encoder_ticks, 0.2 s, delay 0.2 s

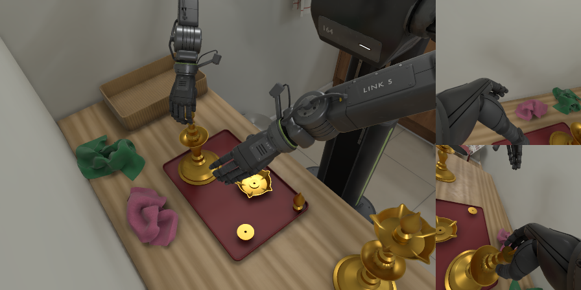R joints 105 53 -124 109 77 -32 22, 525 -175 1086, -1 -2 -100, 76 65 -2, 36, tips 12 15 104, 18 63 105, 3 63 105, -10 63 102, -23 66 92. L joints -56 144 38 110 34 -16 141, 571 79 1179, 6 -64 -77, -100 -9 0, 81, tips 13 10 103, 18 -89 104, 3 -89 105, -11 -90 102, -24 -88 86. Torso joints 881. Base. Camera 815 431 1696, -34 -57 -75, -80 59 -8
3246,2647,639,3286,2930,1680,2303,36,12,15,104,18,63,105,3,63,105,-10,63,102,-23,66,92,1413,3687,2479,3296,2440,1867,3653,81,13,10,103,18,-89,104,3,-89,105,-11,-90,102,-24,-88,86,881,0,0,2048

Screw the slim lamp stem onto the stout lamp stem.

3077,2605,861,3040,3467,1411,1299,36,13,15,105,17,63,105,3,64,106,-10,64,102,-23,66,92,1411,3687,2480,3296,2439,1867,3653,81,13,10,103,18,-89,104,3,-89,105,-11,-90,102,-24,-88,86,882,0,0,2048
